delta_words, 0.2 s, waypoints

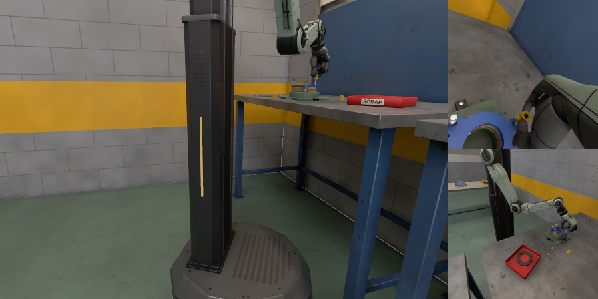R 506 -31 1423, 0 100 0, 68 0 73, 6, tips 23 38 128, 24 72 130, 8 54 76, -14 51 67. Base. Camera 942, 0 26 97, 100 -1 0

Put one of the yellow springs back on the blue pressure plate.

R down 4 close 6t501506498i501494497m500500500r500500500 B500500500
